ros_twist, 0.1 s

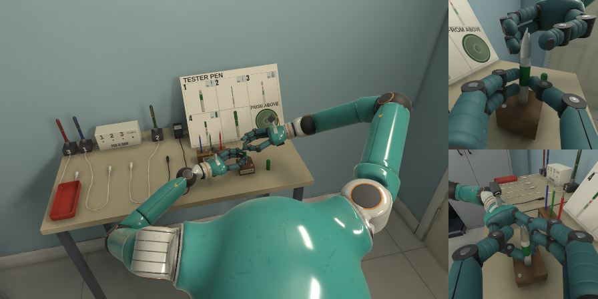R 568 -65 127, 15 94 -30, 98 -17 -5, 25, tips 0 -22 146, 12 20 147, -12 20 147. L 568 -50 72, 34 -94 -5, -94 -34 0, 8, tips 0 14 146, 12 -11 146, -12 -11 146. Base. Camera -361 136 863, 78 -10 -62, -17 -98 -6

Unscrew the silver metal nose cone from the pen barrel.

right_twist: {linear: {x: -0.004, y: 0.002, z: 0.003}, angular: {x: -0.27, y: 0.11, z: -0.63}}
right_gripper: {position: 0.025}
right_thumb: {thumb_x: 0.000, thumb_y: 0.000, thumb_z: 0.000}
right_index: {index_x: 0.000, index_y: 0.000, index_z: 0.000}
right_middle: {middle_x: 0.000, middle_y: 0.000, middle_z: 0.000}
left_twist: {linear: {x: 0.000, y: 0.000, z: 0.000}, angular: {x: 0.00, y: 0.00, z: 0.00}}
left_gripper: {position: 0.000}
left_thumb: {thumb_x: 0.000, thumb_y: 0.000, thumb_z: 0.000}
left_index: {index_x: 0.000, index_y: 0.000, index_z: 0.000}
left_middle: {middle_x: 0.000, middle_y: 0.000, middle_z: 0.000}
cmd_vel: {linear: {x: 0.000, y: 0.000}, angular: {z: 0.00}}
